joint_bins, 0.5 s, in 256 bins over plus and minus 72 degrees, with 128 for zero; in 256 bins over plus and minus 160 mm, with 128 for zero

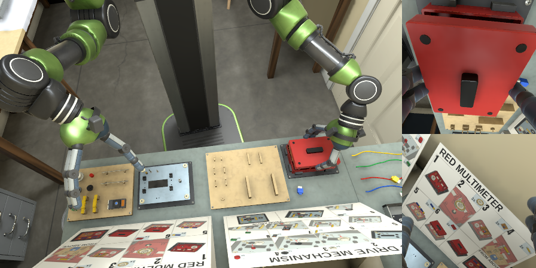R joints 14 -7 125 40 -105 28, 523 -214 357, 78 15 -61, 51 -72 48, 126, tips 0 -75 146, 12 74 147, -12 74 147. L joints 33 2 71 48 -60 127, 449 330 59, -4 -37 -93, 99 -13 1, 89, tips 0 53 145, 12 -54 146, -12 -53 146. Torso joints 843. Base. Camera 731 -19 845, -48 1 -88, 20 98 -10

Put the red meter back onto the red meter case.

128 128 128 128 128 128 255 128 128 128 128 128 128 128 128 128 127 130 121 128 131 126 151 128 128 128 128 128 128 128 128 128 128 128 128 128
